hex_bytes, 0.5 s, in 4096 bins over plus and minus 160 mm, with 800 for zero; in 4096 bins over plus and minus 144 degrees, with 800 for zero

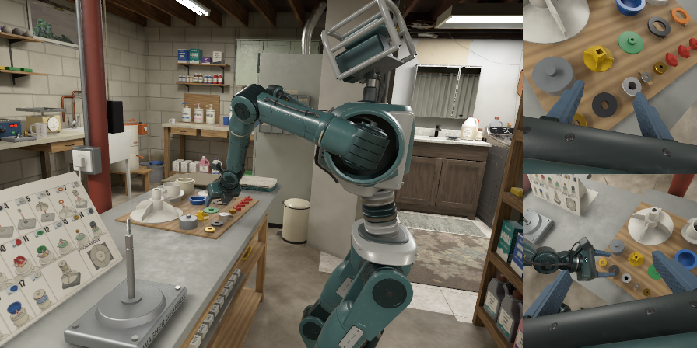R -77 130 1290, -62 71 -34, -47 0 88, 110. L -148 399 1216, -33 71 62, 88 0 47, 68. Base. Camera 507, 1 22 97, 100 -5 0

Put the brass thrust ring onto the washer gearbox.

8008008008008008000007298009078037FE805628800800800
